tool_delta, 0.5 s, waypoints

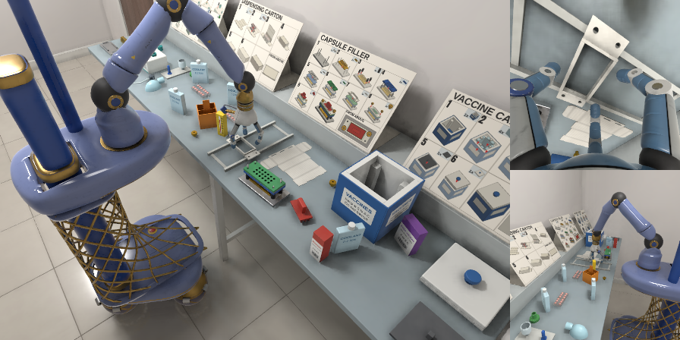R -33 856 1067, 1 100 0, 78 -1 62, 83, tips 0 -62 147, 37 22 147, -37 22 147. Base. Camera 906, 0 69 72, 100 0 0

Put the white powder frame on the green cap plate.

R500500523500500500499i501500500m500500500 B500500500
